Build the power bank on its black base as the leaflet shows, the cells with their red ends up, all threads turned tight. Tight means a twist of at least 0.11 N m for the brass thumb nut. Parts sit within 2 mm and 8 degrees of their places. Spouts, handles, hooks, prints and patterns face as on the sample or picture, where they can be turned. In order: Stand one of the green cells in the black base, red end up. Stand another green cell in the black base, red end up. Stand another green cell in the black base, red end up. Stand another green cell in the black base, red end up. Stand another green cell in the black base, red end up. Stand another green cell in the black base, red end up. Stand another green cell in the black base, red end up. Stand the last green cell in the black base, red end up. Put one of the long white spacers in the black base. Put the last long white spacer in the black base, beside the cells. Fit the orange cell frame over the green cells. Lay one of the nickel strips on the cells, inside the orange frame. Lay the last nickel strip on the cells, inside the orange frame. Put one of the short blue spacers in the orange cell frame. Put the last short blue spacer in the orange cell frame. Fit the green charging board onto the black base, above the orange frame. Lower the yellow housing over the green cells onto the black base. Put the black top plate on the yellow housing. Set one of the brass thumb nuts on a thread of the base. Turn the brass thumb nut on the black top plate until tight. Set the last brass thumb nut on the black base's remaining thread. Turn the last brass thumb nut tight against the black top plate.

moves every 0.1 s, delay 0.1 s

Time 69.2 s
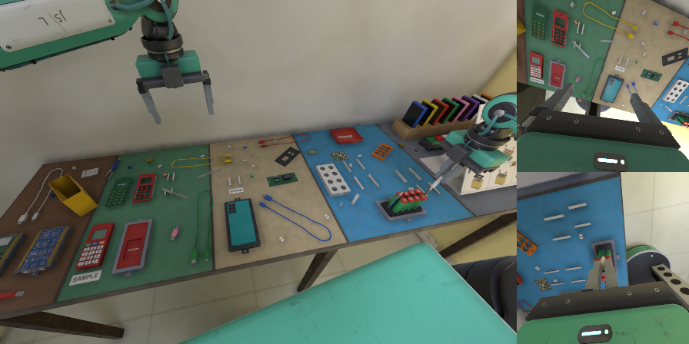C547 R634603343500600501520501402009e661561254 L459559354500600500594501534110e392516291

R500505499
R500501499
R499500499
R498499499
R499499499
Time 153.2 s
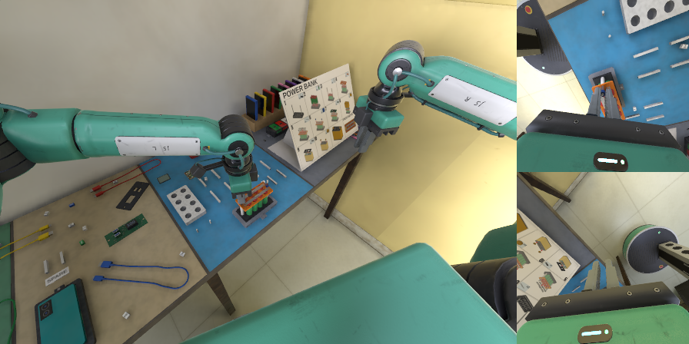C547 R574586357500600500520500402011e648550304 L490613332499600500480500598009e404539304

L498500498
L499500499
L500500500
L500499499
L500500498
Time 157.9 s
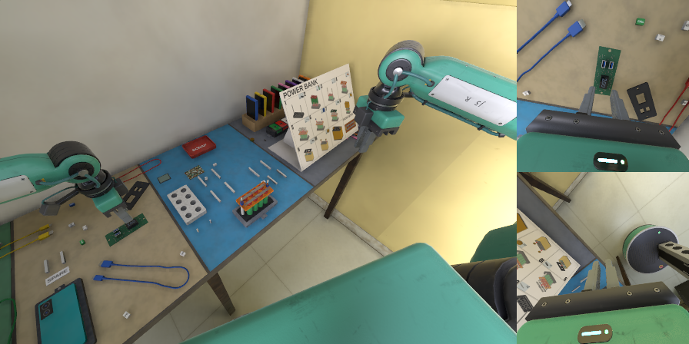C547 R575586358500600500520500402011e648550304 L406625324500600500430501571030e352546253

hold
L500500499
hold
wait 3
L501500499
hold
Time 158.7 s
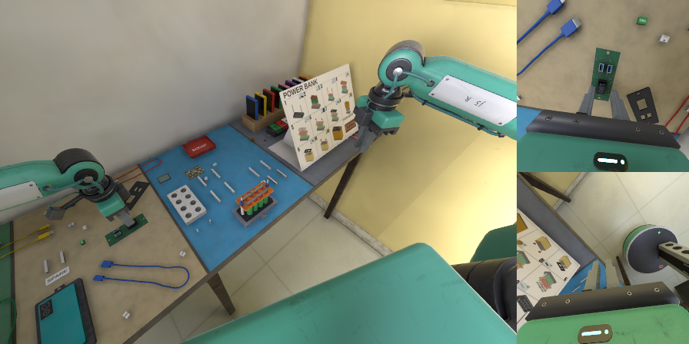C547 R575586358500600500520500402011e648550304 L406628325500600500430500571030e352548253

hold
L500499499
hold
L500500499
L500508498
L500515497501500501500
L500515497
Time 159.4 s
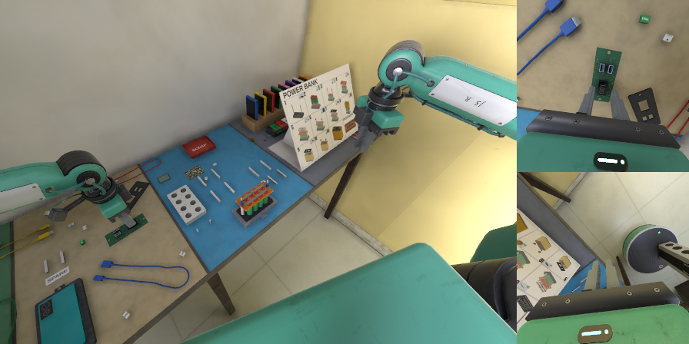C547 R575586358500600500520500402011e648550304 L406631324500600500430500571030e352549254

L500510498
L500505499
hold
hold
L500499499500500500470
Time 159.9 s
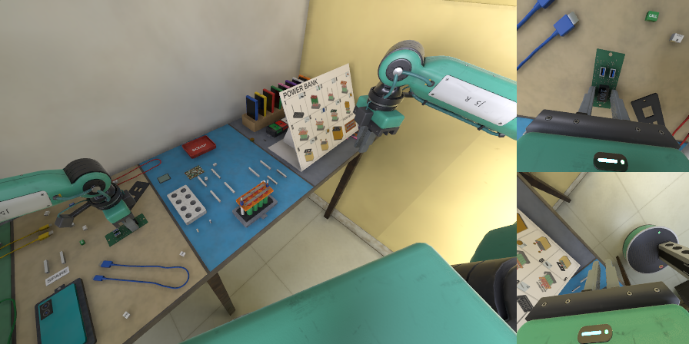C547 R575586358500600500520500402011e648550304 L406635324499600500430499571030e352551254

hold
hold
hold
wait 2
L500489499
L500477499
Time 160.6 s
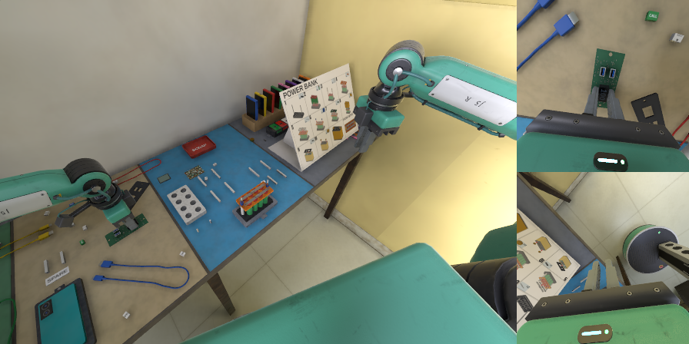C547 R575586358500600500520500402011e648550304 L406635324499600500430499571017e352551254

L503464500e500483498
L509458500e503480503
L525464504e508483514
L540476507e515489528
L548486509499501500500e521492537
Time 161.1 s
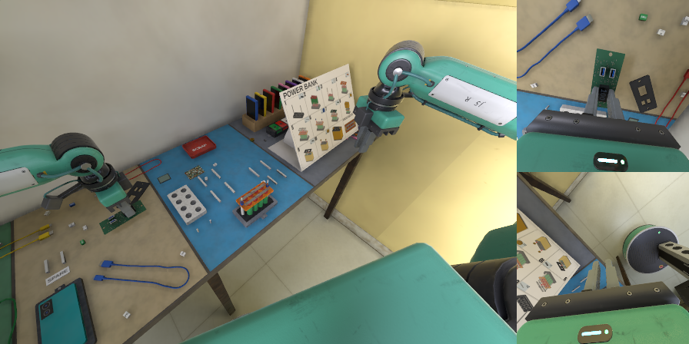C547 R575586358500600500520500402011e648550304 L413617326499600501430499571017e353543256

L551489509e524491538
L551491508
L551491508501501500500
L551491509
L551491509500501499500
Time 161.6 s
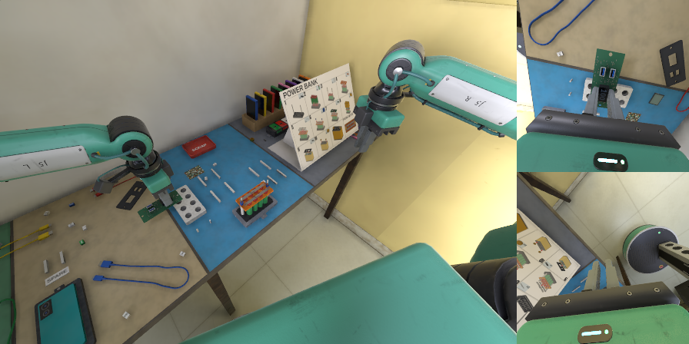C547 R575586358500600500520500402011e648550304 L441612331499600500431499572017e366539275

L551491509e535494533
L551490509500501500500
L550490508
L550491508
L550491509501501499500
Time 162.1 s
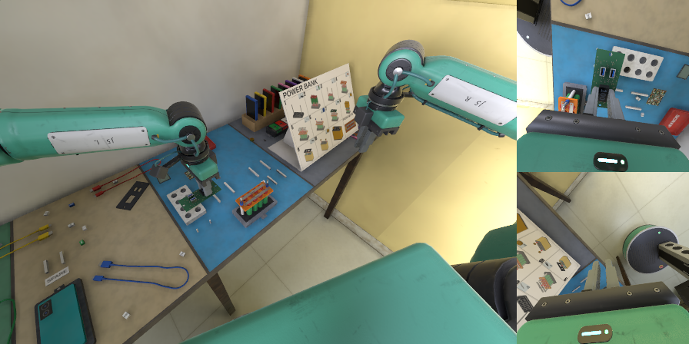C547 R574586357500600500520500402011e648550304 L468607336498600500432499573017e386536293

L550491509
L550490508
L550491508500501500500
L546497508
L538504506
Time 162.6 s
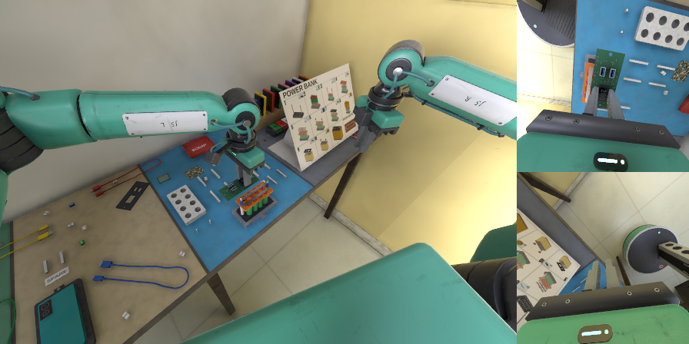C547 R574586357500600500520500402011e648550304 L495603342499600500433499574017e409535305

L522510503
L507512501e509505503
L499508499
hold
hold
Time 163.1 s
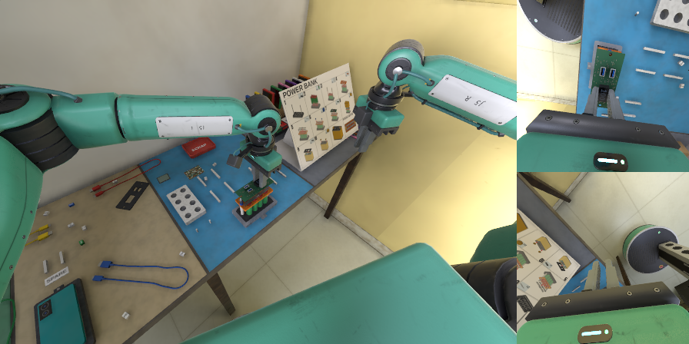C547 R574586357500600500520500402011e648550304 L503607344499600500433499574017e419537308

hold
L499502499
L499504499500501499500
L499505499
L499505498
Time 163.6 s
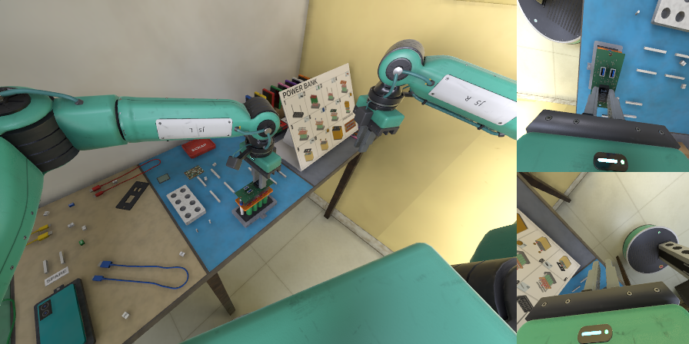C547 R574586357500600500520500402011e648550304 L503609344500600500434500575017e419538309

L499506498
L500506499
L500504499
L500501499
L499500499
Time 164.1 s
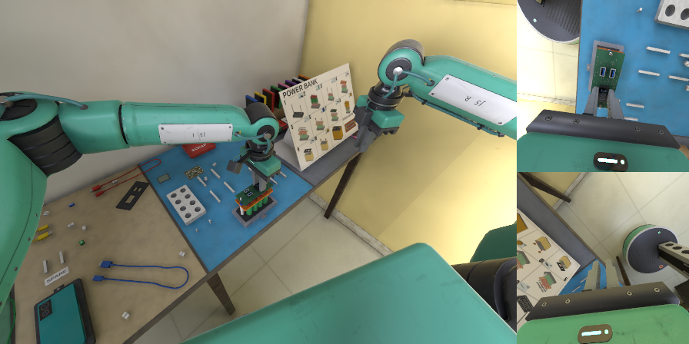C547 R574586357500600500520500402011e648550304 L503612344500600500434500575017e419539309

L498500498
L499500499
L500500500
L500500499
L500499497501500500500
L499499498
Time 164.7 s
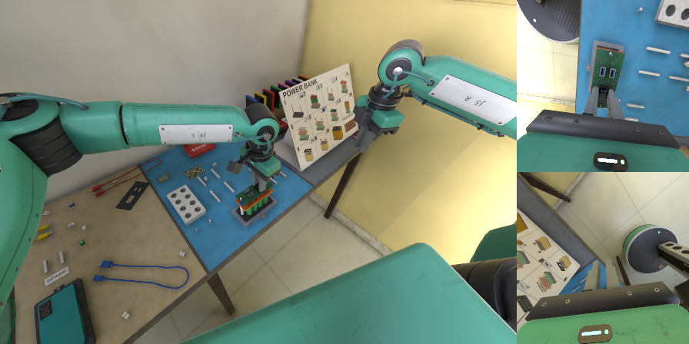C547 R574586357500600500520500402011e648550304 L503612344500600500434500575017e419540309

L498499500
L499500500
L501500498
L500500498
hold
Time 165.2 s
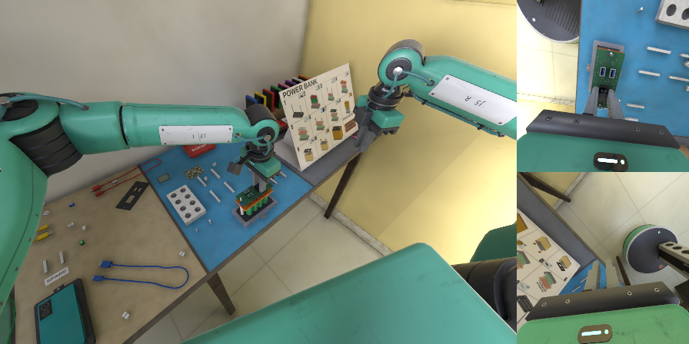C547 R574586357500600500520500402011e648550304 L503613343499600500434500575017e419540309

L499499499
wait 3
L499499499
hold
L499499498
hold
hold
L499502499
L499504499
L499504499
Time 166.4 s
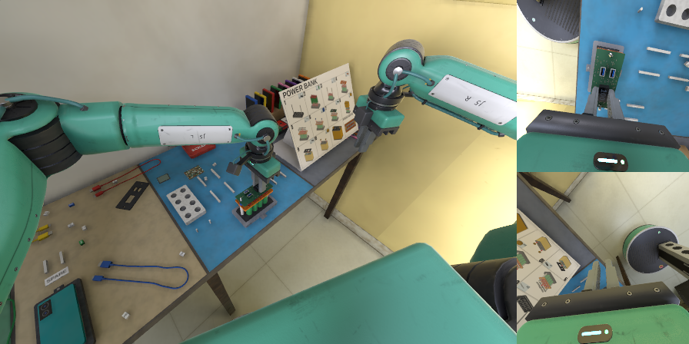C547 R574586357500600500520500402011e648550304 L503613343500600500434499575017e419540309

L500503499
hold
hold
L499500498500500500510
L499500498500500500508
